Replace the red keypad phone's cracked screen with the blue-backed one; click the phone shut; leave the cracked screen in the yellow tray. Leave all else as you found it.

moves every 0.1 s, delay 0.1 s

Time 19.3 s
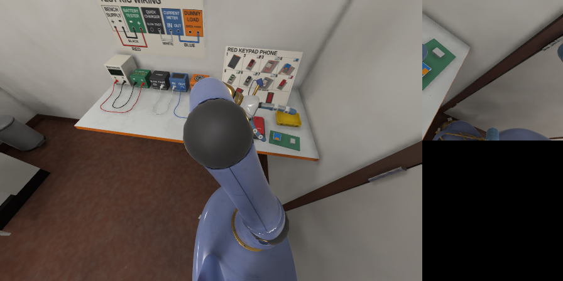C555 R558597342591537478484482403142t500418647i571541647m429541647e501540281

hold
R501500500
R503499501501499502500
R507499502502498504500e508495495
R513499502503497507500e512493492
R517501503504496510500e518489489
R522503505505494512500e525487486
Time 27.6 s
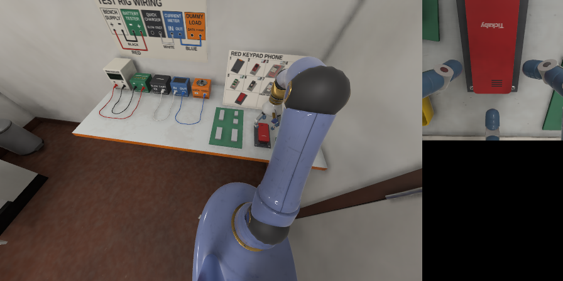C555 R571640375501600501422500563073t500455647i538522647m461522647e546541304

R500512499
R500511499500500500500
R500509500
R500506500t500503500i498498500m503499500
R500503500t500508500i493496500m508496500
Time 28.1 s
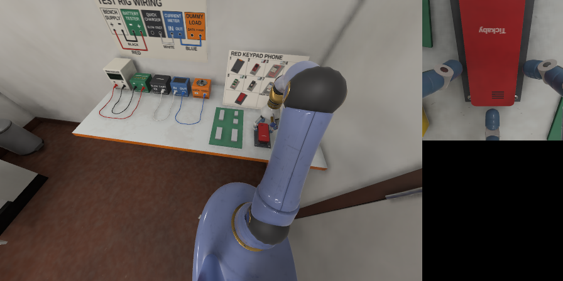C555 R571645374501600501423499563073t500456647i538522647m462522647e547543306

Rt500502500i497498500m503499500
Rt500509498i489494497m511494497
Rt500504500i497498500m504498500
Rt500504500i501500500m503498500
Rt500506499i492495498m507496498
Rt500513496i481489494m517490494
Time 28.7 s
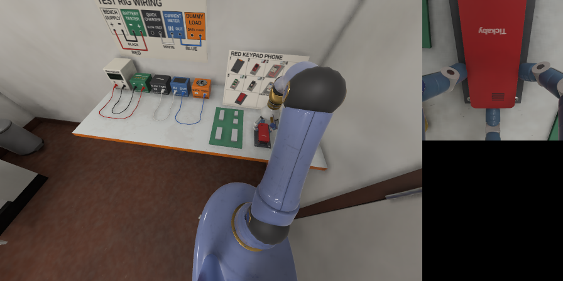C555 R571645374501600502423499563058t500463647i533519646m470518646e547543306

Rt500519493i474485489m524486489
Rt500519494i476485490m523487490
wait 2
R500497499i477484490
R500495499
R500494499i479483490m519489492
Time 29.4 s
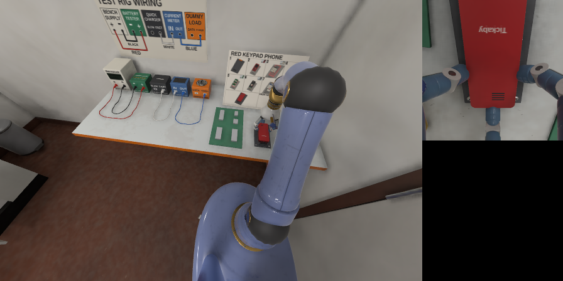C555 R571645375501600502423499563048t500465646i527519645m476515644e547543306

R500493499t500513496i486484493m513493495
R500492499t500507498i493487496m508497498
R500491499t500503499i497489498m503500500
R500492500t500502499i499493499m498503501
R500494500t500501499i499495499m495504501
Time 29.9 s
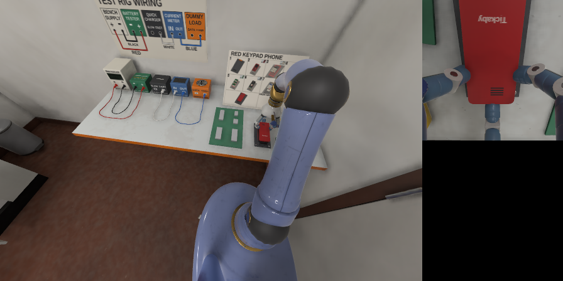C555 R571641374501600502423499563046t500465646i528515646m477514644e546541304

Ri499496499m495503501
Rt500507499i494494498m504497499
Rt500513497i487490495m512492495
Rt500518494i480487491m518489491
R500498500t500515495i483486492m511493495
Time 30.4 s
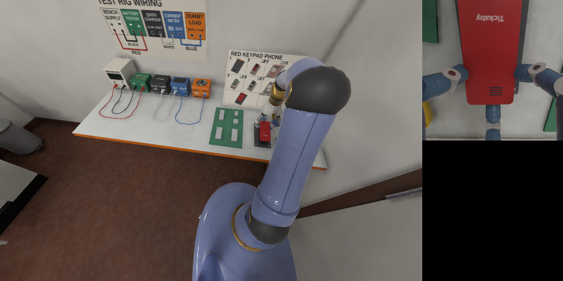C555 R571640374501600502423499563046t500465646i529516646m479513643e546541304

R496491500501500500500t500512496i486488494m506496498
R490485499503500499500t500510497i488488495m503498500
R477482497506500499500t500509497i489489495m503499499
R464483497509500499500t500509498i490489496m503499499
R453491496508499500500t500509498i491490496m502500499
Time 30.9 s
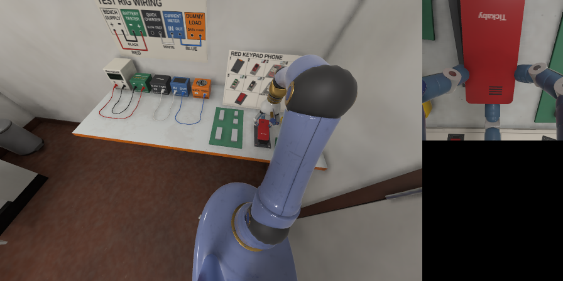C555 R564634374502600508423496563047t500465646i529517646m479512644e542536295

R447500497504499502500t500510497i489489495m503499499
R450511498497500503500t500511497
R457519499490500503500t500512497i488487495m504498499
R466524500487499503500t500513496i487486494m505497498
R474525500488499503500
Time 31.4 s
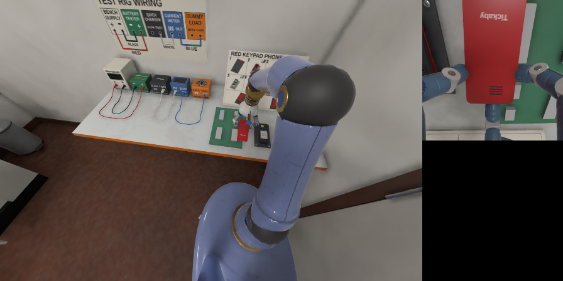C555 R538638373499600505422496563048t500464646i530517646m479513644e536538299

R483523500491500502500i488486494
R491520500495500501500i487485494
R496515500498500500500t500515495i486484493m505497498
R499510499t500516495i485483493m506496498
R500505499t500517495i484483492
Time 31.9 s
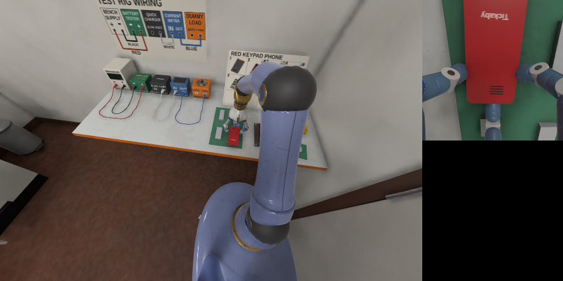C555 R531649373497600493422502563048t500463646i530517646m479512643e534543308

Rt500516495i484482492
Ri485483493m505497498
hold
Rt500512497i489487495m503498499
Rt500504499i496495499m501499500
Rt500499500i501500500m499500500
Rt500499500i501500500m499501500
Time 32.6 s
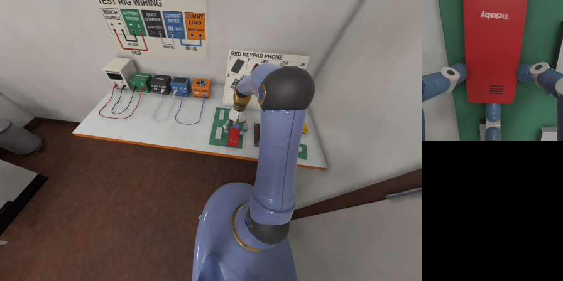C555 R531649373497600493422502563050t500462646i531518646m479513644e534543308

Rt500499500i501501500m498501500
Rt500498500i501501500m498501500
R500498500t500494500i505502500m493504501
R500494500t500489500i510505500m483509502
R500490499t500492500i508504500m484509502
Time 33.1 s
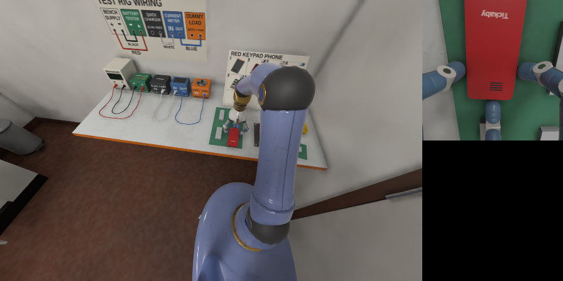C555 R531648373497600493422502563065t500455646i537521646m471517645e535543307

R499487493t500497500m488507501
R498486487
R497488484m497502500
R497490486
R498494492
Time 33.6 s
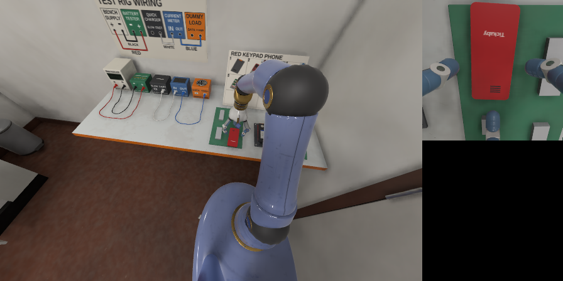C555 R530642367497600494422501563079t500452646i541524646m459524646e535539300

R499498497
hold
hold
Rt500499501i502501501m498501501
Rt500490503i509505503m491505503
Rt500479503i519511503m481511503
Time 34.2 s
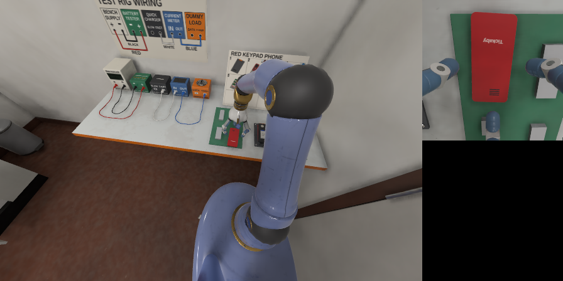C555 R530642366497600493422502563087t500448648i544525648m456526647e535538299

Rt500475500i524514500m476514500
Rt500480498i520512497m479511497
Rt500487497
Rt500492498
Rt500495499
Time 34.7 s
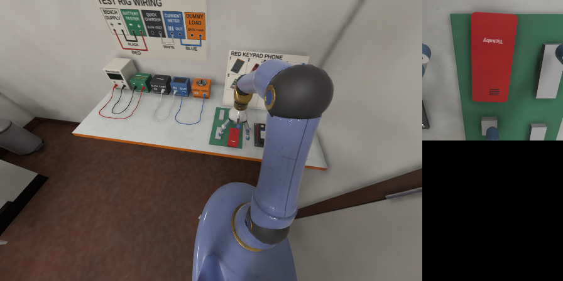C555 R530642366497600493422502563142t500419647i570541647m429540646e535538299

Rt500499500
Rm500501500
R502496500501500500500t500508500i495497500m506497500
R507491500502500500500t500512500i490494500m511494500
R515487499506500500500t500511500i489494500m511494500
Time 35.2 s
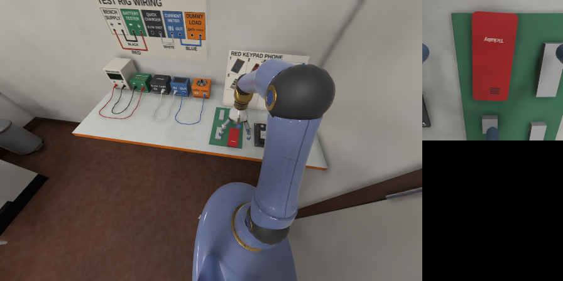C555 R531640366497600495422501563134t500425647i565538647m435537647e535538298

R525487498511500499500t500509500i490494500m510494500
R536489498513500498500t500506500i490494500m510494500
R544492499512500497500t500505500i490494500m511494500
R548496500506501497500t500505500i490494500m510494500
R548501500498501498500t500507500i490494500m511494500
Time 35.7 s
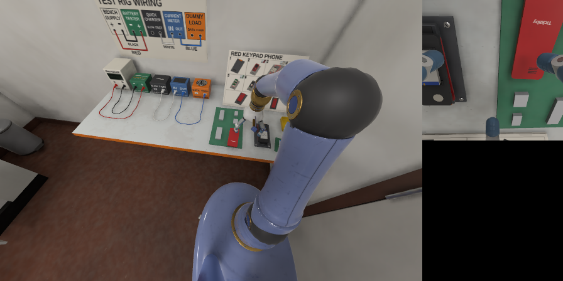C555 R551635366500599513422492562102t500436647i549528647m451528647e540533287

R544507502493500499500t500508500i490494500m511494500
R537510502491500500500t500509500i490494497m510494496
R527511501492500500500t500509500i490494493m510494492
R516512500495500500500t500509500i489494489m511494488
R508509500t500508499i495497493m504498494
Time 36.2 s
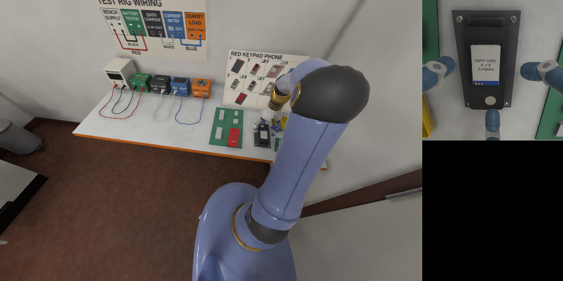C555 R569640366500600500422500563066t500450647i532518640m469518639e545538298

Rt500511494i496498494m503498494
R500501500t500512490i497499496m502499497
Rt500512488
Rt500508496i497498498m504498498
Rt500505502i492495496m509495496
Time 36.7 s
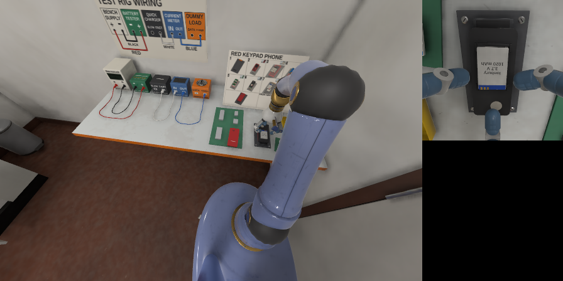C555 R569641366500600500422500563047t500468635i527516633m473516633e546538299

Rt500498501i501500500m499500500
R500502500t500500496i502501501m498501501
R500507500t500499496m495503502
R500511500
R500511500t500500499i501501500m499501500
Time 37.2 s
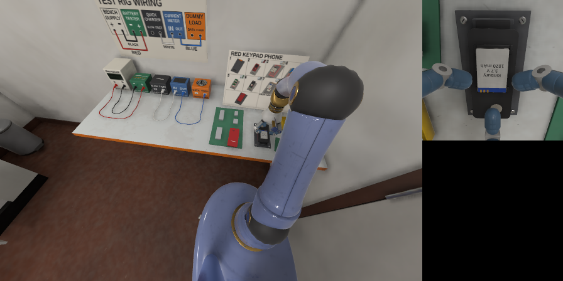C555 R569644366500600500422500563047t500468634i526515633m473516633e546539300

R500509499t500501499e497503506
R500507499
R500505500t500505499i495497500m505497500
R500502500500501500500t500510500i490494500m509494501
Rt500510500i490494500m509494501
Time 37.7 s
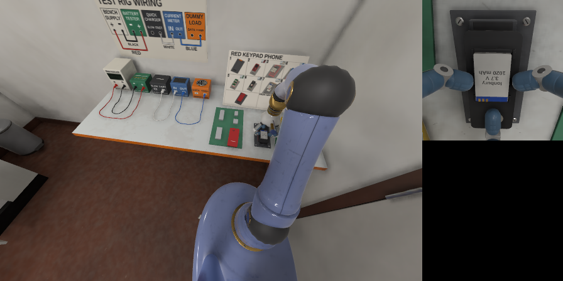C555 R569647366500600500423500563038t500473633i523514633m477514632e545540302

R500501499499500500500t500504500i496497500
Rt500502497i497497497m499501499
Rt500504496i495494495m500500497
Rt500506496i493493494m502499497
hold
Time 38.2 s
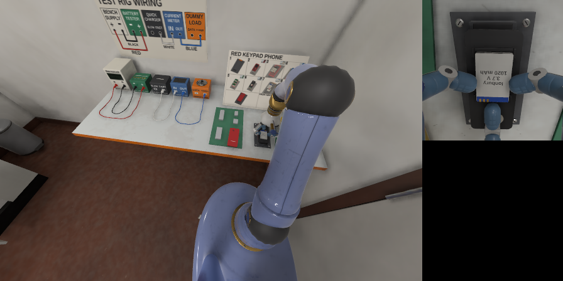C555 R569647366500600500422500563033t500474633i521514632m482510630e545540302

Rt500507497i493493497m503498499
hold
hold
hold
R500498500
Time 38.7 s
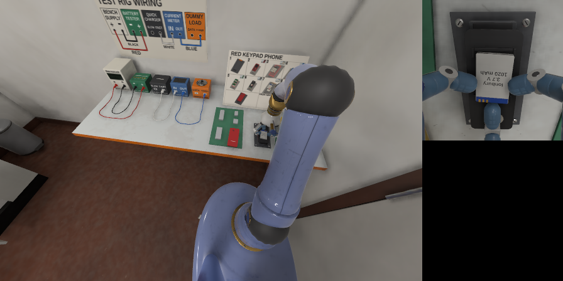C555 R569647366500600499422501563031t500474633i520514632m483510630e545540302

R500495500i495492497
R500491500
R500489500
R500490500
R500492500
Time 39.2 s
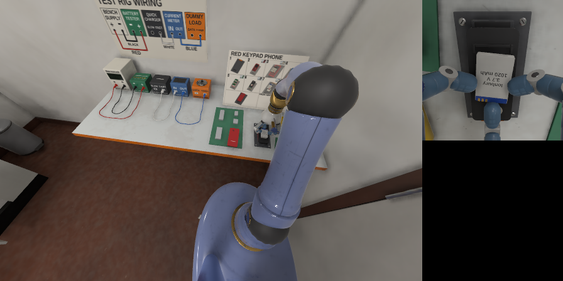C555 R569643366500600500423500563030t500474633i520514632m484509629e545539300

hold
Rt500508496i497491498
hold
hold
R497494505502500500500
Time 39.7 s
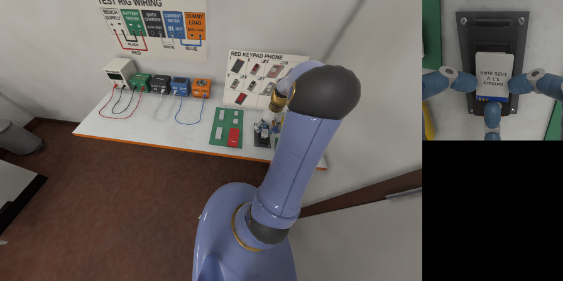C555 R569642366500600500423501563030t500474634i521514633m485508629e545538299

R492488512504499499500
R485487521509499498500
R478490529514498497500
R473493536516498498500
R470496541516498499500
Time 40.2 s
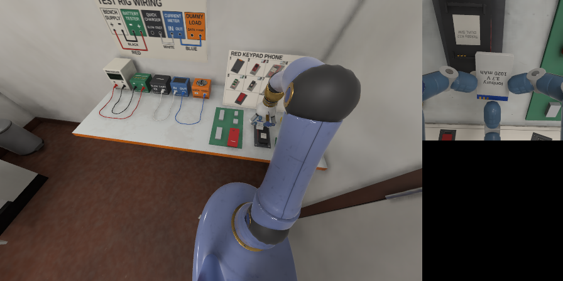C555 R560636379503598518421492561030t500474634i521514633m485508629e541537297

R469501545510497500500
R469505546502497501500
R471511544493498502500
R473515540488498501500
R478518535487498501500
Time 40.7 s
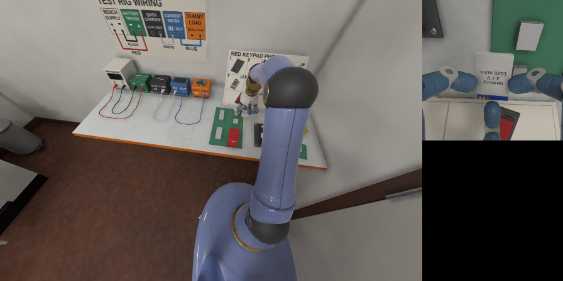C555 R545640402501599516419492557030t500474634i521514633m485508629e537549316

R482519528488498501500
R488519518492499501500
R493518511495500500500
R497514505
R499510502
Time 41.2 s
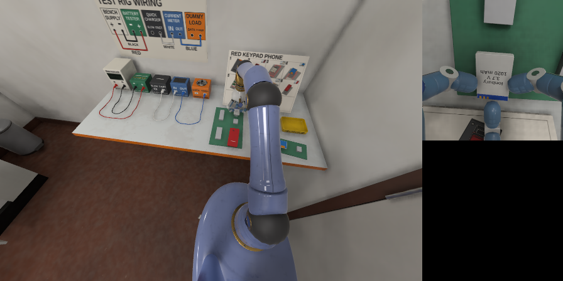C555 R539650411501600501418500557030t500474634i521514633m485508629e535567331

R500504500
hold
hold
hold
Rt500504498i498495498
Rt500499500i499500500
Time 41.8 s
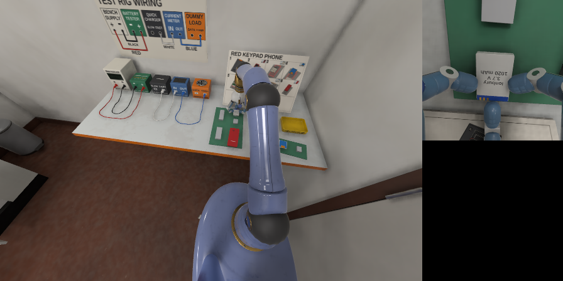C555 R538650411501600501418500557030t500474633i521514633m485508629e535567331

Ri501500500m499501500
Rt500498500i501501500m498501500
Rt500498500i502501500m497502500
R501499499t500497500i503501500m497502500
R501494500t500493501i508503502m490506503
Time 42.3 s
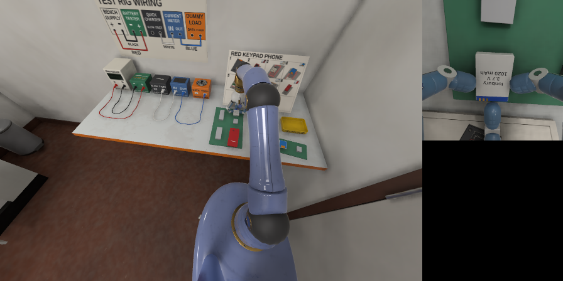C555 R538651411501600501418500557035t500472633i523516633m483510629e535567331

R500490499t500494502m490506505
R499487492i504501501m491505504
R498486486t500499501m495503503
R498487484
R498490486
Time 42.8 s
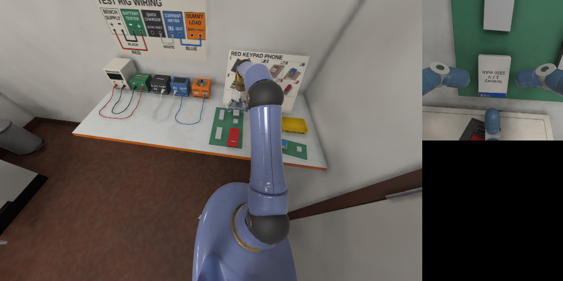C555 R538645407501600502418499557052t500466635i530517635m471516634e535560326

R499494491
hold
hold
hold
Rt500499502i502501502m498501502
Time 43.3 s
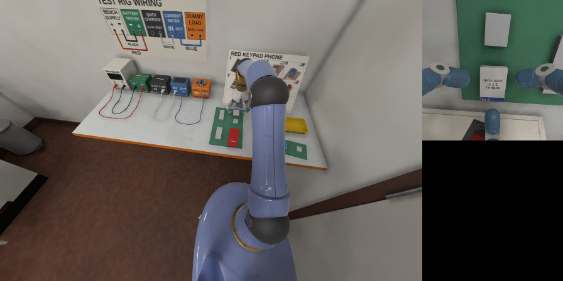C555 R538643404501600501418500557052t500466635i530517635m471517635e535558324

Rt500488508i511506508m489507508
Rt500474512i525514513m474515513
Rt500461509i535520509m465520509
Rt500470504i530517503m470517503
Rt500481500
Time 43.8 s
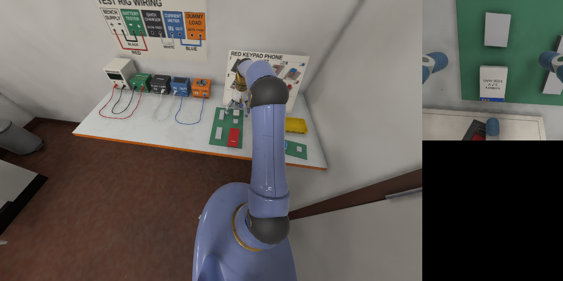C555 R538643404501600501418500557132t500427648i565538648m436537648e535558324

Rt500491499
Rt500495499
hold
hold
R504493496502500500500t500507500i495497500m505497500
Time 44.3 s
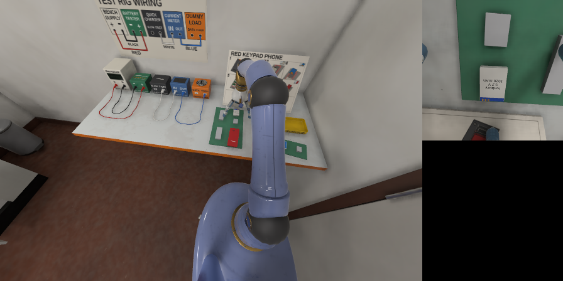C555 R538643404500600501418500557142t500418647i571541647m429541647e535558324

R509487491505500500500t500512500i490494500m510494500
R518484482509501500500t500511499i491495499m509495499
R526485475513501499500t500508499i491495499m509495499
R534487468513502499500t500506500i491495500m509495500
R538491464509503499500t500505500i490494500m510494500
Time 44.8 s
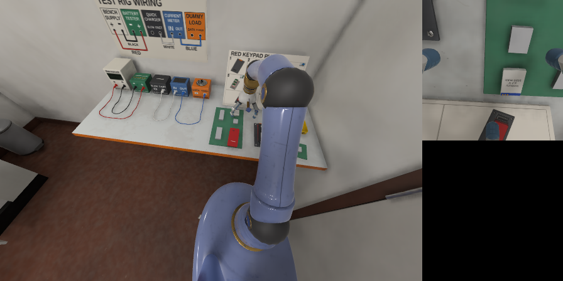C555 R549636394502598520419490557116t500433647i557533647m443533647e539543307

R539496464501503499500t500505500i489494500m510494500
R538501465493503499500t500506500i490494500m510494500
R535505470490503501500t500507500i490494500m510494500
R529508475490502502500t500508500i496497500m504498500
R520511483492501501500t500509500i496498500m504498500
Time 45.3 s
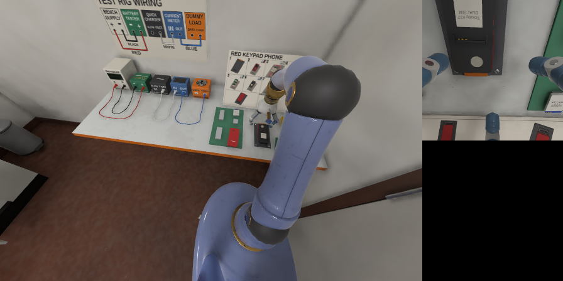C555 R568637376502599512422494562088t500443647i543525647m457525647e545538299

R511511491495500500500t500509500i496498500m504498500
R504506497498500500500t500509500
R501502499t500501500i494497500m506497500
Rt500501500i499499500m501499500
Rt500502500i498499500m502499500
